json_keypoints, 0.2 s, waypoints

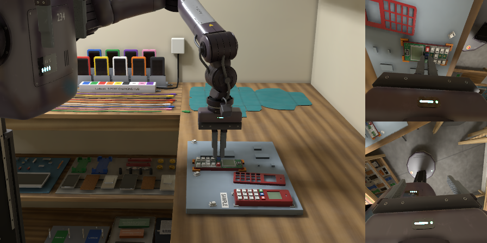R 230 -106 401, 0 0 -100, 0 -100 0, 110. L 458 241 53, 0 0 -100, -96 -29 0, 8. Base. Camera 697 -893 530, -27 91 -32, 96 29 0
{"right": {"points": [229.8, -105.3, 521.0, 229.5, -40.6, 400.9, 229.6, -170.6, 401.1]}, "left": {"points": [458.1, 241.3, 173.3, 444.9, 237.2, 53.3, 471.3, 245.2, 53.3]}, "base": [0.0, 0.0, 0.000]}

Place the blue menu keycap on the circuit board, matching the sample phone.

{"right": {"points": [229.8, -105.1, 521.0, 229.6, -40.4, 400.8, 229.6, -170.4, 401.2]}, "left": {"points": [457.3, 241.1, 167.5, 445.1, 237.7, 47.5, 469.2, 244.3, 47.5]}, "base": [-0.1, -0.2, 0.000]}
